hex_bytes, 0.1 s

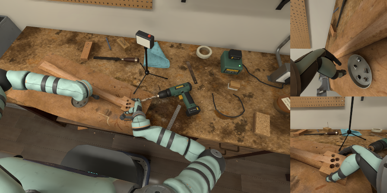R -111 724 311, -63 71 33, 46 0 89, 67, tips 12 -1 105, 17 79 106, 4 79 105. L -389 681 376, -52 85 -12, 24 0 -97, 9, tips 13 -24 104, 13 -55 105, 5 -37 63. Base. Camera 750, -3 89 45, 100 4 0

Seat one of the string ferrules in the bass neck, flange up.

80080080080080080058F8008008008008008008008008008327F887182A7FD84AE2F800800800800800800800800800800800800
